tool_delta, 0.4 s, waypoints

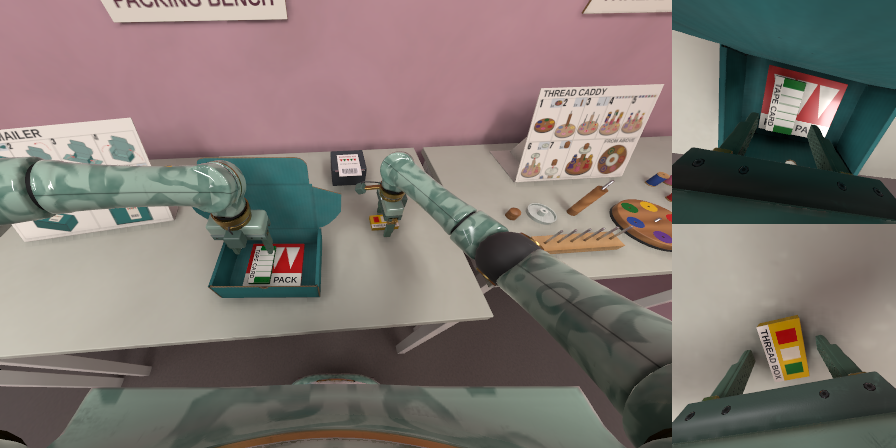R 151 559 431, 1 100 0, -9 0 100, 85. L -200 470 279, 0 100 1, 100 0 0, 69. Base. Head 0 53. Camera 1375, 0 80 60, 100 0 0

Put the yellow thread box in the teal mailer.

R500500502500500500500 L500500491500499500500 B500500500
